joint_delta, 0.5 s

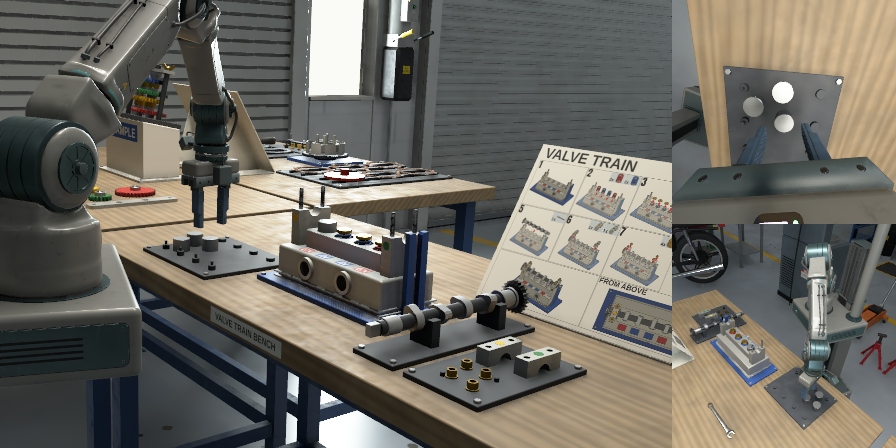R joints -45 47 18 86 -17 50 -50, 378 491 890, 0 0 -100, 88 48 0, 49. Torso joints 528. Base. Camera 50 -1123 1244, 34 92 -21, 94 -34 4

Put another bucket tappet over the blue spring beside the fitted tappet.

R496521495502493477505500 B500500500
